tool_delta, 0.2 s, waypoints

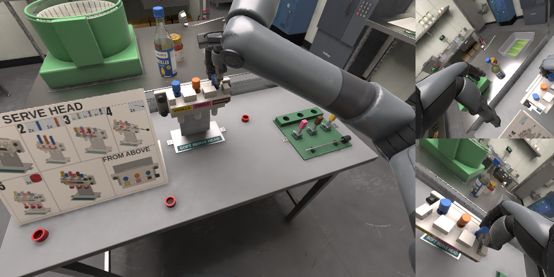R 20 293 474, -3 100 4, -32 -5 95, 12, tips 16 32 123, 25 60 125, 6 60 124, -14 43 56. L -194 65 449, 0 100 0, 0 0 -100, 96, tips 17 13 122, 29 -106 123, 6 -107 125, -18 -107 121. Base. Head 0 50. Camera 551, 0 76 65, 100 0 0

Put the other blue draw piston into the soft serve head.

R499499525504500500488t503520493i499488496m500490496r500500500 L499495502499500500500
